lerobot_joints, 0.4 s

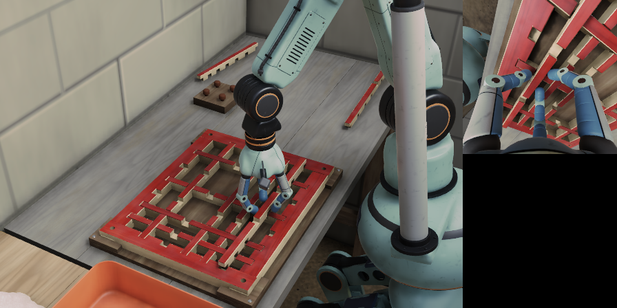R joints -49 6 131 -8 39 55, 186 256 56, -8 -1 -100, 100 1 -8, 32, tips 0 -24 146, 21 12 146, -21 12 146. Torso joints 166. Base. Camera -245 1161 889, 40 -71 -58, -87 -49 0
{"j1.pos": -49.3, "j2.pos": 6.1, "j3.pos": 131.2, "j4.pos": -8.1, "j5.pos": 39.0, "j6.pos": 54.6, "grip.pos": 23, "thumb_x.pos": 0.0, "thumb_y.pos": -24.0, "thumb_z.pos": 146.3, "index_x.pos": 20.9, "index_y.pos": 11.8, "index_z.pos": 146.4, "middle_x.pos": -21.0, "middle_y.pos": 11.9, "middle_z.pos": 146.3, "t1.pos": 165.6, "forward.pos": 0.0, "left.pos": 0.0, "turn_left.pos": 0.0}

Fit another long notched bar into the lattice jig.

{"j1.pos": -51.8, "j2.pos": 2.5, "j3.pos": 133.0, "j4.pos": -9.3, "j5.pos": 39.8, "j6.pos": 58.2, "grip.pos": 23, "thumb_x.pos": 0.0, "thumb_y.pos": -24.1, "thumb_z.pos": 146.3, "index_x.pos": 21.3, "index_y.pos": 11.8, "index_z.pos": 146.6, "middle_x.pos": -21.3, "middle_y.pos": 11.9, "middle_z.pos": 146.6, "t1.pos": 165.6, "forward.pos": -0.1, "left.pos": -0.1, "turn_left.pos": 0.0}
